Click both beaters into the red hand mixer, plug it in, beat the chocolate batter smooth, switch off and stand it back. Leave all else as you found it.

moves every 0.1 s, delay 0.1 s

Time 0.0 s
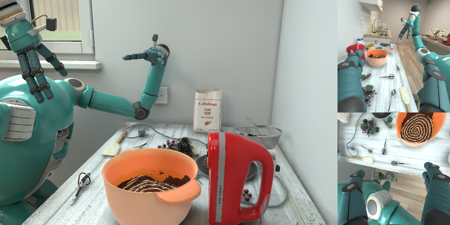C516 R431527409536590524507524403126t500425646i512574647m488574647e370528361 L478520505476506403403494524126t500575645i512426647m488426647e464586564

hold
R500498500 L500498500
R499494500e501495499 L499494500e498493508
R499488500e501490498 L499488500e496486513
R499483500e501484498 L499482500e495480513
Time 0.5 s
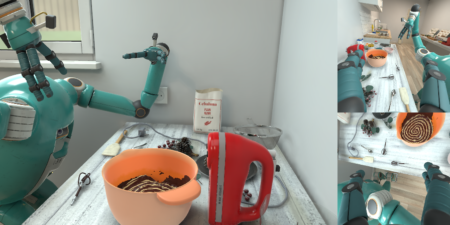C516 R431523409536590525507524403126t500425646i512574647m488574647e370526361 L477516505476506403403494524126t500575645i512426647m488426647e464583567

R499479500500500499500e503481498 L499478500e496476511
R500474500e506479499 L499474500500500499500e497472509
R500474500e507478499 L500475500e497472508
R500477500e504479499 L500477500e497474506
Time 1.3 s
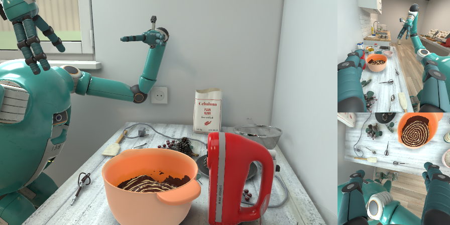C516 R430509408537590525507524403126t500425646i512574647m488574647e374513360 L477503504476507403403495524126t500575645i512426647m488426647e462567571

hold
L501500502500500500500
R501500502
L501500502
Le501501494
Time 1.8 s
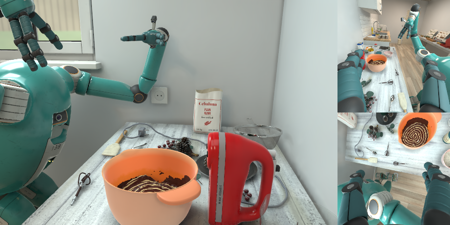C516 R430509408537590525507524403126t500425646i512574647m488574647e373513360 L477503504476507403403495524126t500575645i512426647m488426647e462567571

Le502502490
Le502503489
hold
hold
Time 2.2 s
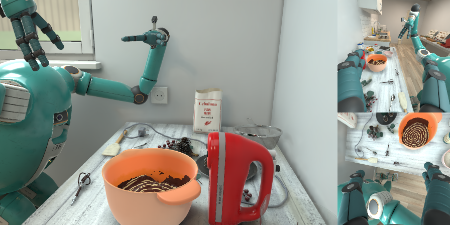C516 R430509409537590525507524403126t500425646i512574647m488574647e373513360 L477503504476507403403495524126t500575645i512426647m488426647e463568567

hold
hold
hold
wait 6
B500498501
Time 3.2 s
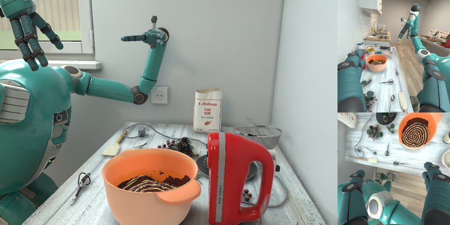C516 R430509409537590525507524403126t500425646i512574647m488574647e373513360 L477503504476507403403495524126t500575645i512426647m488426647e463568567

B501494502
B502489504
B503484505
B503480507
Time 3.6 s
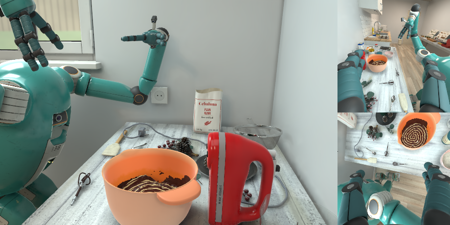C516 R432509405537590525508523403126t500425646i512574647m488574647e375513356 L477503501477506403403495523126t500575645i512426647m488426647e463568564

B503477508
B504473510
B505471510
B505468511
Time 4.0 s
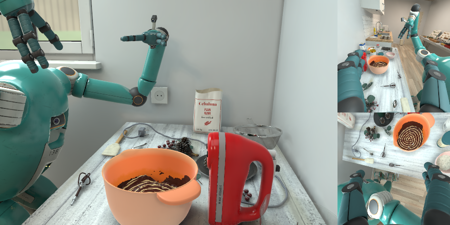C516 R436509396536590526511523403126t500425646i512574647m488574647e380513345 L479503493480507402402495520126t500575645i512426647m488426647e462568555

B505465512
B506464513
B506463513
B506463513
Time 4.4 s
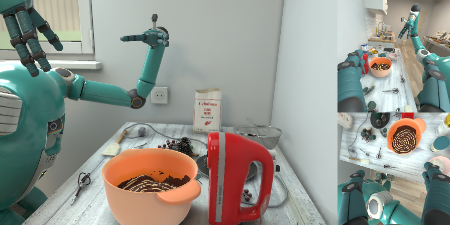C516 R442509383535590527515524404126t500425646i512574647m488574647e388513330 L481503482483507402401495516126t500575645i512426647m488426647e462568544

B506463513
B506464513
B506464513
B505466512
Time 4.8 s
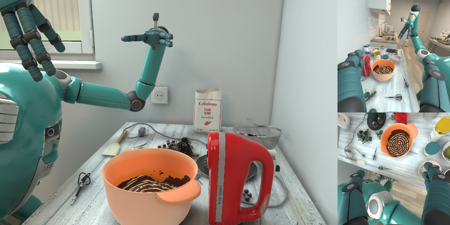C516 R449509370534590529518524405126t500425646i512574647m488574647e397513315 L484503471487507401401495512126t500575645i512426647m488426647e462568532

B505468511
B505471510
B504474510
B503478508
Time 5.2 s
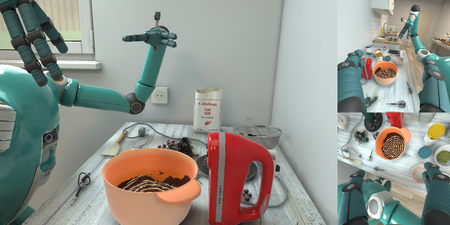C516 R455510359533590530522524405126t500425646i512574647m488574647e405513304 L487503460491507401401495509126t500575645i512426647m488426647e463568522

B503482506
B502486505
B502490504
B501494502
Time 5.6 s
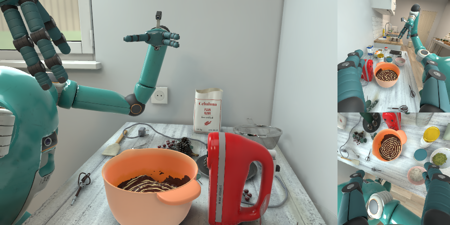C516 R457509355532590530523524406126t500425646i512574647m488574647e409513298 L488503457492507401400495508126t500575645i512426647m488426647e463568517

hold
hold
hold
hold
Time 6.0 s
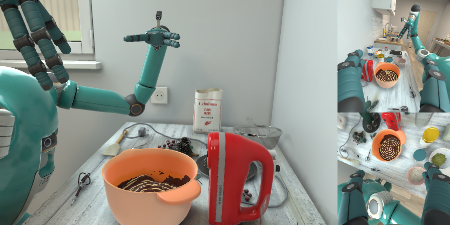C516 R457509355532590530523524406126t500425646i512574647m488574647e409513298 L488503457492507401400495508126t500575645i512426647m488426647e463568517

hold
hold
hold
R500498500 L500498500
R499494500e501495500 L499493500e497492507
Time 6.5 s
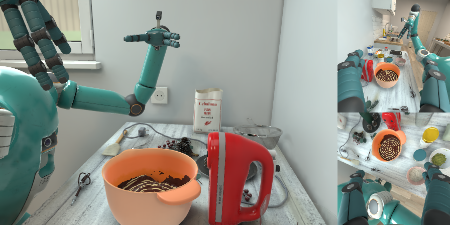C516 R458509355532590530523524406126t500425646i512574647m488574647e409513298 L488502457492507401400495508126t500575645i512426647m488426647e463567517

R499487500e501488499 L498486500e494483511
R498480500500500499500e501482499 L498479500500500499500e493476511
R499475500e505479500 L499475500e494472509
R499473499e508478500 L499473500e495471507
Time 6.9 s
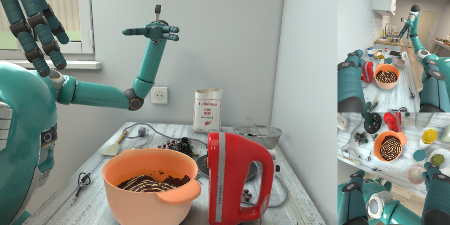C516 R457502355533589530523523406126t500425646i512574647m488574647e410506297 L487495456492507401400496508126t500575645i512426647m488426647e461558521

R499476500e503479499 L499476500e494473505
R499477500500500499500e500478499 L499477499500500499500e494473504
R499478500e499479499 L499477500e493474503
R499479500e498478499 L499478500e493474503
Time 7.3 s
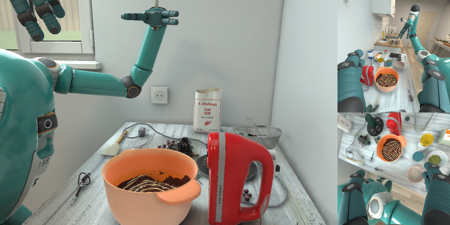C516 R456490355534589530523523406126t500425646i512574647m488574647e411497297 L486483456492507401400497508126t500575645i512426647m488426647e459545523

R500480500e496478499 L499479500e492475502
R499480500e494477498 L499480500e491475501
R499478500e494476498 L499479500e490474501
R500478501e495476499 L500479500e489473501
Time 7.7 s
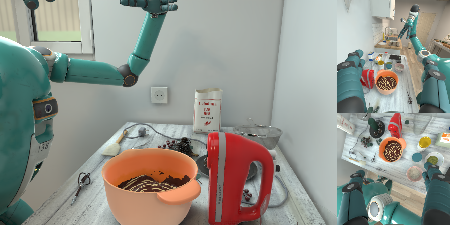C516 R456482355534589530523523406126t500425646i512574647m488574647e410486297 L486474456492507401400497508126t500575645i512426647m488426647e455534523

R501481500e495477498 L501482500e488474501
R502485500e491477498 L503487500e486477500
R504491501500500501500e487478498 L504494500500500501500e485482499
R505499501500500502500e494488499 L505502500500500502500e490492500
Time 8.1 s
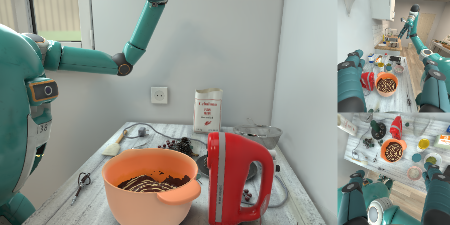C516 R457474355533589530523523406126t500425646i512574647m488574647e406477296 L487467456492507401400497508126t500575645i512426647m488426647e449524523

R504502501e500497500 L504504501
L503503501
hold
hold
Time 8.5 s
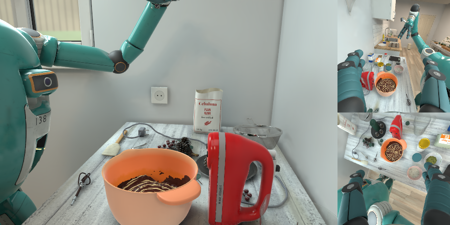C516 R458475355532590530523524406126t500425646i512574647m488574647e406476296 L488469457492506401400495508126t500575645i512426647m488426647e448524524

hold
hold
hold
hold
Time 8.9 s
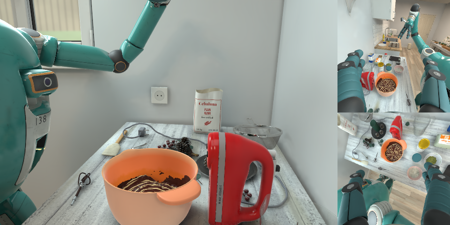C516 R458475355532590530523524406126t500425646i512574647m488574647e406476296 L488468457492506401400495508126t500575645i512426647m488426647e448524524

hold
hold
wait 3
R517515505502503502500t500503500i500497500m500497500 L499505500499494509500t500497500i500504500m500504500
R534530510505506505500t500511500i500489500m500489500 L498510500499487519500t500488500i500512500m500512500
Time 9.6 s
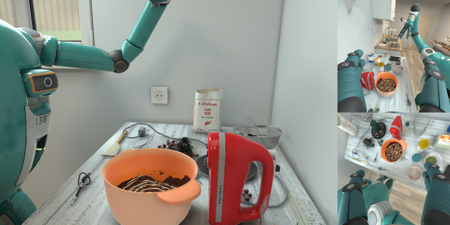C516 R460477356532590531521525406126t500426646i512573647m488573647e406476296 L488469456495506400401490504126t500574646i512427647m488427647e447526525

R541535512506507506500t500511504i500492503m500492503 L498512501499485522500t500488500i500512500m500512500
R541534513506508505500t500501499i500499499m500499499 L497510501499485522500t500490500i500511500m500511500
R539534512507508505500t500500499i500498499m500498499 L497510500499484522500t500493500i500511500m500511500
R538533511507508504500i500499498m500499498 L497509500499484522500t500494500i500511500m500511500
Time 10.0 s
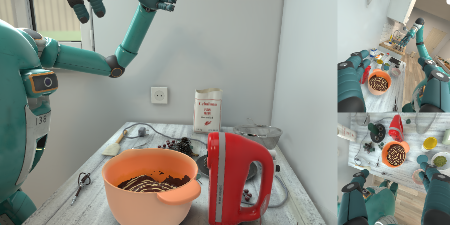C516 R478493361527589536508535407116t500433646i512566647m488566647e416480296 L487474457517506402411458482102t500561646i512442647m488442647e439531535

R539533511506508504500t500502499i500497499m500497499 L496510500498485522500t500494500i500511500m500511500
R539533512505507505500t500511502i500492502m500492502 L497510501498485521500t500494499i500511498m500511498
R540534514504506505500t500528502i500479503m500479503 L498510501499485522500t500493500i500511494m500511494
R539533515502506506500t500504501i500496501m500496501 L497509500499485522500t500492500i500512489m500512489
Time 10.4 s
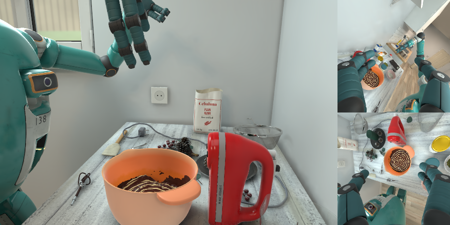C516 R492506366524588540496542409103t500440647i512560648m488560648e430489299 L487478457534511406432435468082t500554646i512455646m488455646e431528544

R537533516499505507500t500491498i500507498m500507498 L497509500499485522500t500491499i500513486m500513486
R537533518495503508500 L497509500499484522500t500491495i500511489m500511489
R536532521491501508500 L497509500499484522500t500491491i500510494m500510494
R536532523488499509500 L497509501498484522500t500491488i500508498m500508498
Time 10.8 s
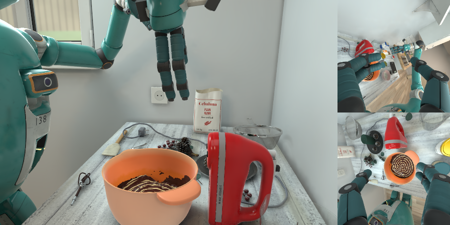C516 R509521373516592535486538408107t500437646i512561647m488561647e450499310 L486482457549524416465417457055t500543643i512470631m488470631e426519551

R536532525486498511500i500501500m500501500 L498509501498485522500t500488488i500505500m500505500
R534531526484497512500e543500560 L498509500499485522500t500490492i500503500m500503500
R532530526483497511500e536491563 L498509500499486520500t500492496
R529527523484497510500e528486565 L498508500499487519500t500494499
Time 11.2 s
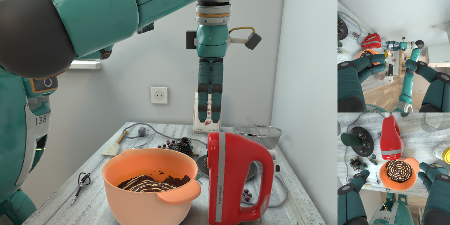C516 R525537385496599512485511402110t500436646i512563647m488563647e469500336 L485487458557541428508411456035t500529629i512477631m488477631e425509552

R521519516488497507500e517489551 L498509500499486519500t500505503
L498510500499485520500t500497500
R502500500 L497513498498484520500
L497514497498483519500
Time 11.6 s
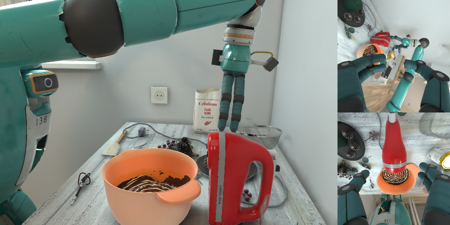C516 R530542389489599501488499401110t500436646i512563647m488563647e473497349 L484491458557554438539416462034t500528630i512477631m488477631e428502550

L497518498498482519500
L498520499498482519500
L497522499498482518500
L497524497498481517500
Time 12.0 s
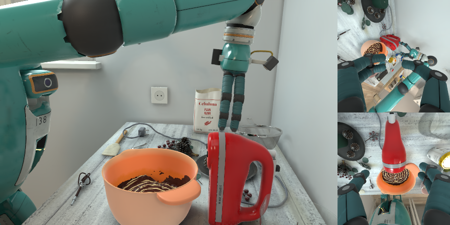C516 R530542389490599501488500401110t500436646i512563647m488563647e473497349 L483500457554568451569431479030t500524629i512477631m488477631e432498546

L496526497498480517500
L496528497498480516500
L497530497498480515500
L496532496498479515500
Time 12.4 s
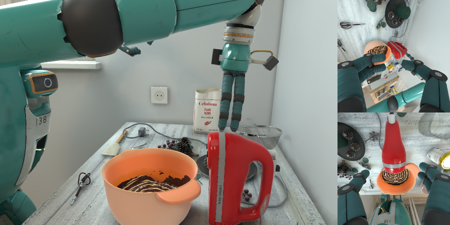C516 R530542389490599501488500401110t500436646i512563647m488563647e473497349 L481514456547581465588452508030t500524629i512477631m488477631e436498542

L496534496498479514500
L495537495498478513500
L495539495499477513500
L495541495499477513500
